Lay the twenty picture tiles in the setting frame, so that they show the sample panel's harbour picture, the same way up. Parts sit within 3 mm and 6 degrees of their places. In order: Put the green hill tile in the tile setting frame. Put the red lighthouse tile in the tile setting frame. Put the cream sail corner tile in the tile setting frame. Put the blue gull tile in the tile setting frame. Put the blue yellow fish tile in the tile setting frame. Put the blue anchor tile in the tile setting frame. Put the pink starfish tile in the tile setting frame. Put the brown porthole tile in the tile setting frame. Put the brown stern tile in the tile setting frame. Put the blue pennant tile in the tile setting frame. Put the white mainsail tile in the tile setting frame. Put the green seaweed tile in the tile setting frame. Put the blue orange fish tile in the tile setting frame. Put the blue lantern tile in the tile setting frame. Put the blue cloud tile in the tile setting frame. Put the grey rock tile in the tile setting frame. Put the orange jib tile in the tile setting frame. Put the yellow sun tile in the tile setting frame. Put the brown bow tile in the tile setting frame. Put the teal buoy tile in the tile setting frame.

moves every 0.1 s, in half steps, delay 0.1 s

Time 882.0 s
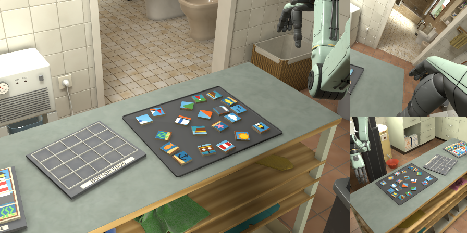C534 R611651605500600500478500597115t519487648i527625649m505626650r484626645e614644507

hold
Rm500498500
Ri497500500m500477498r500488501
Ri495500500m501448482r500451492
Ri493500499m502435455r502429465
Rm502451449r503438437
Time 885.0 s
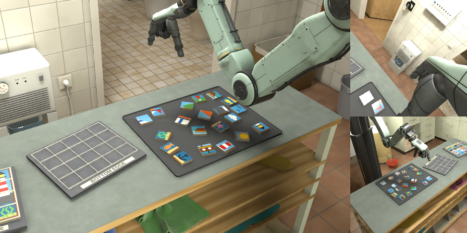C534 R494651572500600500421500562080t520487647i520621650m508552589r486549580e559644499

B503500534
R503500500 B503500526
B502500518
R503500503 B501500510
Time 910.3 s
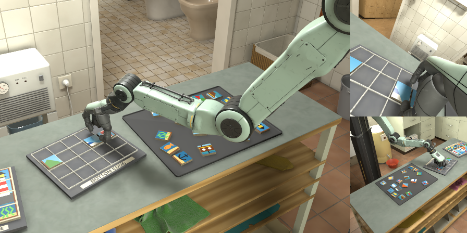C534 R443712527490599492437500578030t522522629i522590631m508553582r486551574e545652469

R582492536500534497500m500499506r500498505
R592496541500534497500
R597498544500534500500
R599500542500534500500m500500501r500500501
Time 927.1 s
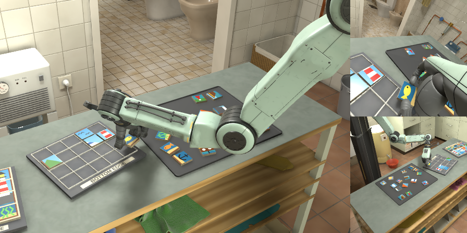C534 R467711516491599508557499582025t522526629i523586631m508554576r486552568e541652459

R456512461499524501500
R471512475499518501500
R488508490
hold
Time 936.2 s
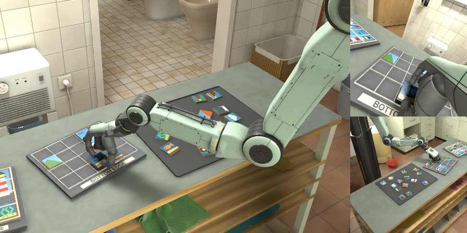C534 R447714497483597484430500572025t523526629i523586631m508554576r486552568e561660456

R501510499
R503520500
R503520500
R500512500
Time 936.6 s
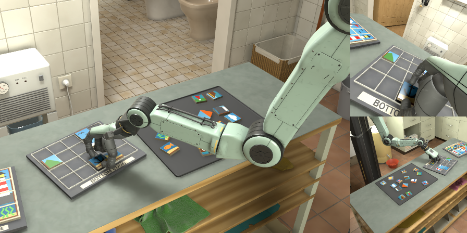C534 R447716497483597484430500572025t523526629i523586631m508554576r486552568e561661456

R500506500
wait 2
R500500500t500504499i500495499
R500498500t499500500i500499500
Rt500499500i500501500
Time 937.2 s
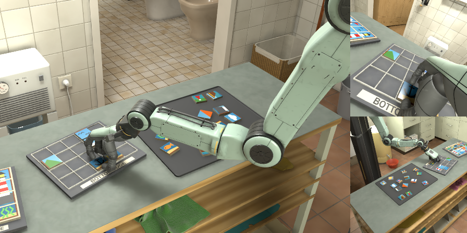C534 R447718497482597484430499572025t523526629i523586631m508554576r486552568e561661456

R500498500
R500490500t500498500i500502500
R503480500501502499500t500497500i500503500m500499505r500498504
R514476506501510499500i499503500m500500507r500499506
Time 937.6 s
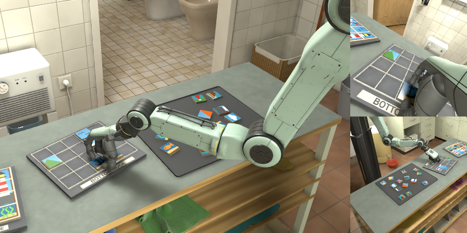C534 R447717497482597484430500572027t523525629i523587631m508554576r486552568e562661456

R526474514501518499500t499499500m500500507r500499506
R544478524500526497500m500500507r500499507
R562482535502534496500m500499506
R578490543503538494500m500499505r500498505
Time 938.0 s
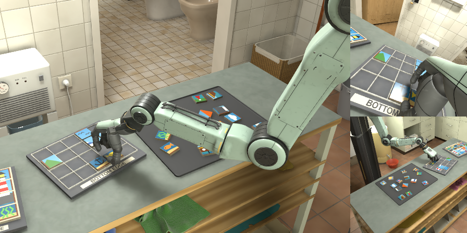C534 R453712500482597487440500580030t522522629i522590631m508554584r487550575e565662454

R584494547503538494500
R587498550502536496500
R590502550502536496500m500500501
R590502550502538493500
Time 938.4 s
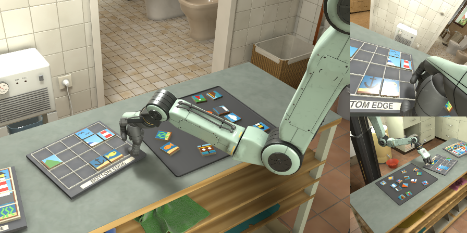C534 R471710511481598493465500594030t522523629i522590631m508553589r487548579e574664451

R590500553502538493500
R588500552502538493500
R588502552500538494500
R590502550500538494500
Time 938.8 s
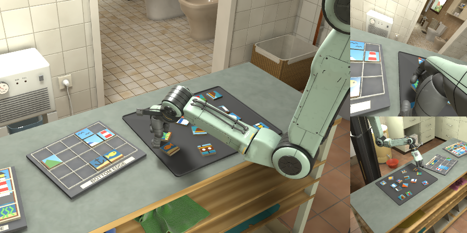C534 R491710522484599499493500600030t522523629i522590631m508553590r487548579e581664449

R590502550500538494500
R588500552500538494500
R588500552499538493500
R588502552499538493500
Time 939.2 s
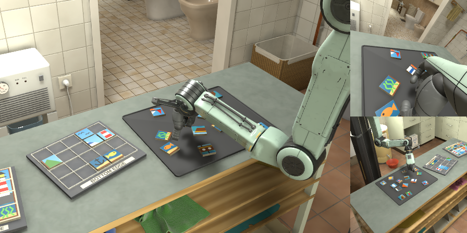C534 R511710533487599502522501598030t522523629i522590631m508553590r487548579e583665449

R588502552499538493500
R590506553499538493500
R587510553499538493500
R579516547499538496500
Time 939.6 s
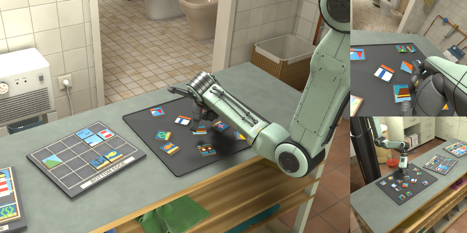C534 R531710545491600504549501587030t522523629i522590631m508553590r487548579e583664451

R569522540499538496500
R551524532499530496500
R533526521499522496500
R515524511499512496500
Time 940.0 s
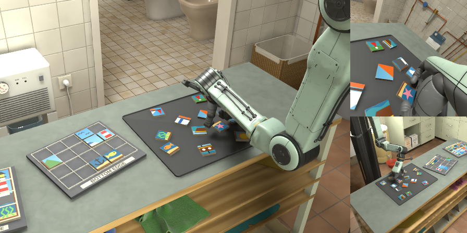C534 R546715554495600504570501571030t522523629i522590631m508553590r487548579e580664456

R506522503
R500518500
R499512499
hold
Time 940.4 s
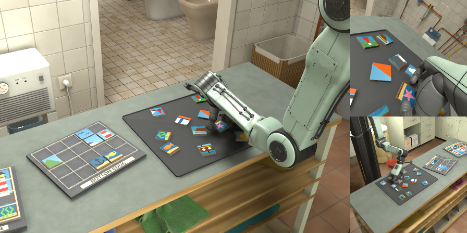C534 R549720555497600504574500567030t522523629i522590631m508553590r487548579e579664458

hold
hold
R500500503t500503500i500496500
Rt501505500i501495500
R499502501
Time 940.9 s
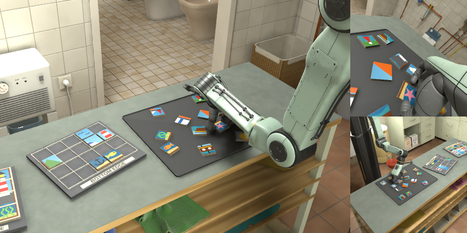C534 R548720555497600504574500567029t522523629i522590631m508553590r487548579e579664458

Ri501495500
Rt500501499i500498499
R500498500t500504498i500495498m500500497r500500498
R500488500t500508497i501492497m500499496r500500496
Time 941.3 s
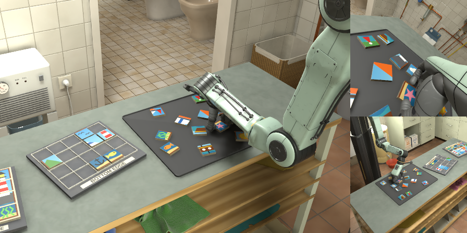C534 R548720555497600504574500567025t522525629i522586631m508553590r487548579e579663458

R499474499
R493466495500492500500t500509498i501491497m500500496r500500496
R486464491500482500500m500500496r500500497
R474470483500472500500m500500496r500500497
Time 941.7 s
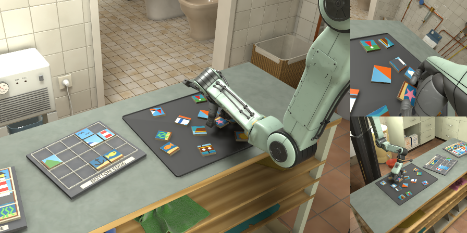C534 R547714555497600504571500570025t522525629i522586631m508552584r487548575e579664458

R466478477500466500500m500500496r500501497
R459486473500464500500
R452494468499464501500t501509497m500500496r500501497
R449496468499462501500
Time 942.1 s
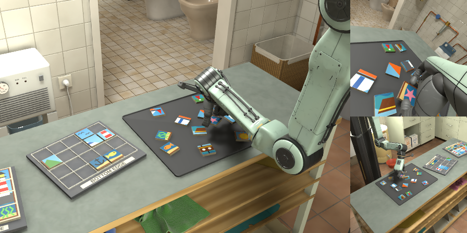C534 R539710549496600503551500586025t522525629i522586631m508552580r487549571e582664453

R452500468501462501500m500501497r500501497
R450500467501464501500
R450500467499464501500
R449500468499462501500m500501499r500502499
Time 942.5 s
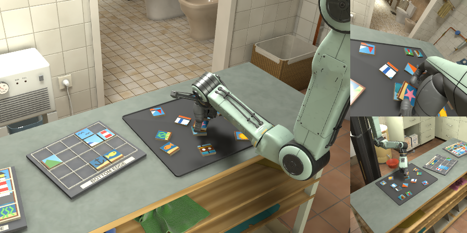C534 R528710542496600502524499597025t522525629i522586631m508553577r487550568e585665448

R450500470499462501500
R452500468500464500500
R450500467501464501500
R450500467500464503500
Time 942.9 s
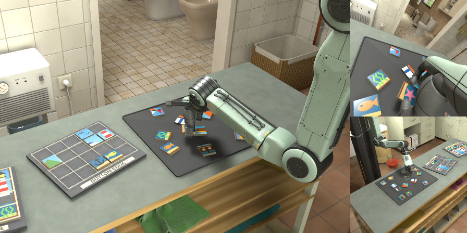C534 R516710535496600500495500600025t522525629i522586631m508554576r487552567e587665446

R449500468499462501500
R450500470499462501500
R450500470499464501500
R449498468499464501500
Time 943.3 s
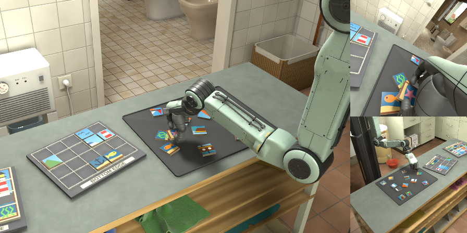C534 R505710527496600499467500594025t522525629i522586631m508554576r487552567e587665446

R449498468499462501500
R450500467499462501500
R452500468499464501500
R450500470500464503500
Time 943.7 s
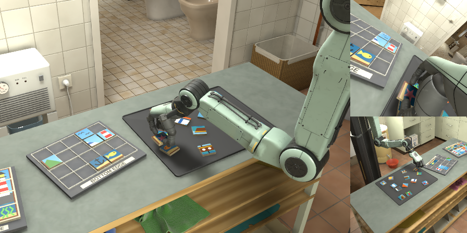C534 R494710520497600497441500581025t522525629i522586631m508554576r487552567e585665447

R449500468500464503500
R450500467500464500500
R450498467500462500500
R449498468499462501500
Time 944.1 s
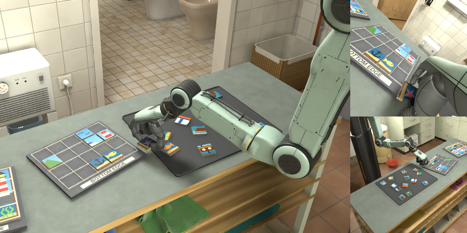C534 R482710513497600497421500561025t522525629i522586631m508554576r487552567e581664450

R450500470499464501500
R450500470499464501500
R450500467499464501500
R450500467499462501500
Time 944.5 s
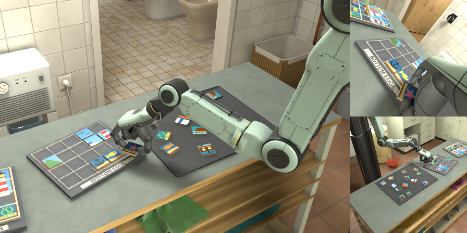C534 R471710506498600496407500536025t522525629i522586631m508554576r487552567e574663454

R449498468500462500500
R449498468500464500500
R450500467499464501500
R452500468499464501500
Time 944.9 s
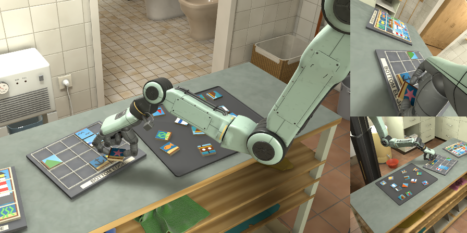C534 R460710498500600496400500508025t522525629i522586631m508554576r487552567e565661459

R452500468500464500500
R449498468500462500500
R449498468497462500500
R450498467497464500500
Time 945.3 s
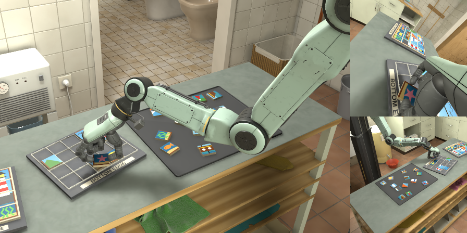C534 R449710491501600496402500479025t522525629i522586631m508554576r487552567e554657464

R452500468499464501500
R452502468501464501500
R452504468500464500500
R456506473499464501500
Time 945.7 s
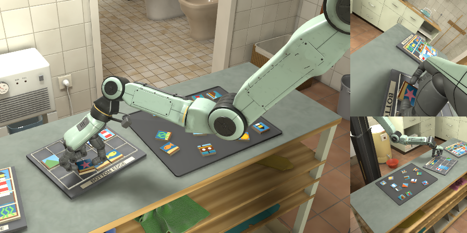C534 R438711484502600496412500452025t522525629i522586631m508554576r487552567e540650468

R461510476499466501500
R472512482500472500500
R481512488500478500500
R490508493499488501500
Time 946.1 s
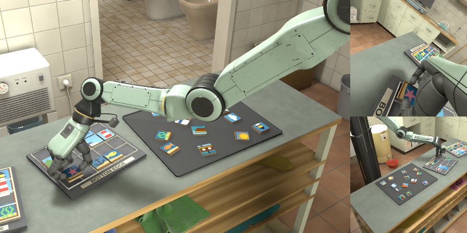C534 R430713479504600496426500432025t522525629i522586631m508554576r487552567e525638472

Rt499509497
R500500500501500501500
hold
R500500500500500500500
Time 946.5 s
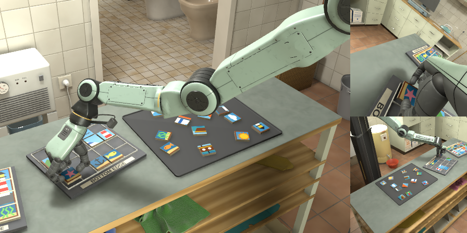C534 R429714478503600496429500430025t522526629i522586631m508554576r487552567e522635473

R501508501
R501516501
R501518501
R500512500
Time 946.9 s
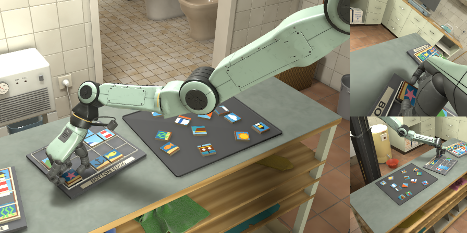C534 R429716478503600496429500430025t521526629i522586631m508554576r487552567e521634473

R500506500
hold
R500500500
hold
hold
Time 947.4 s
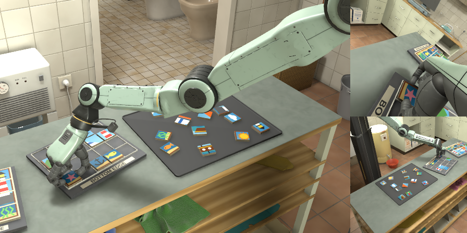C534 R429718479503600496429500430025t521526629i522586631m508554576r487552567e520633474

hold
hold
R501500499
hold
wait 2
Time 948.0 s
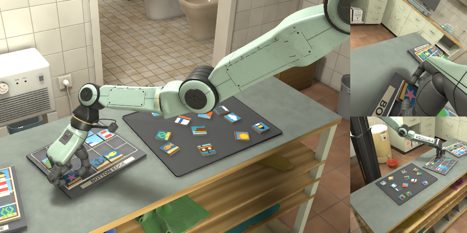C534 R429718478503600496429500430025t521526629i522586631m508554576r487552567e521633474

Rt500505498i501494498
R500498500t500501500i500499500
Rt500499500i500501500
R500498500
R500490500t500498500i500502500
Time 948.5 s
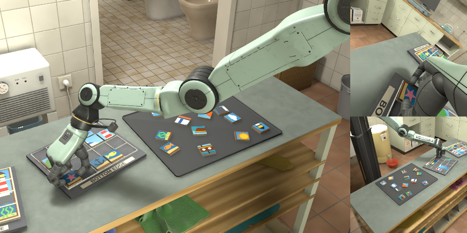C534 R429717478503600496429500430026t521525629i522586631m508554576r487552567e521634474

R503480500t500497500i500503500m500499505r500498504
R513476505500502500500m500499507r500497508
R528476512500506500500m500500507r500497508
R547480519500508500500m500500507r500498507
